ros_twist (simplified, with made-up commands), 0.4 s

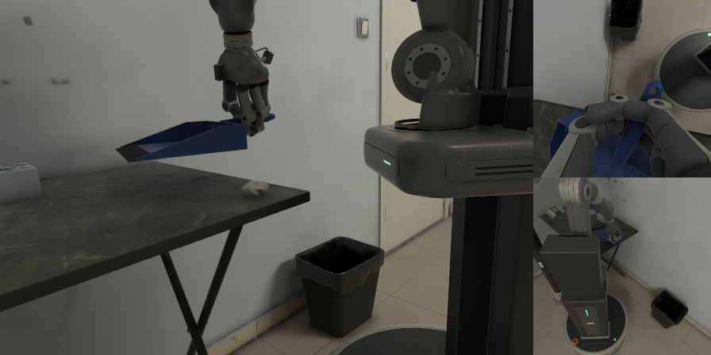R 406 -190 863, 2 -30 -95, -71 67 -23, 0, tips 0 6 168, 30 -26 119, 0 24 173, -30 12 177. Camera 354 683 938, 1 -98 -22, -100 1 -6

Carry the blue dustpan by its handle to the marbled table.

twist: {linear: {x: 0.193, y: 0.142, z: -0.022}, angular: {x: -0.04, y: 0.01, z: 0.35}}
gripper: {position: 0.000}
thumb: {thumb_x: 0.000, thumb_y: 0.000, thumb_z: 0.000}
index: {index_x: 0.000, index_y: 0.004, index_z: -0.002}
middle: {middle_x: 0.000, middle_y: 0.003, middle_z: 0.000}
ring: {ring_x: 0.000, ring_y: 0.026, ring_z: 0.015}
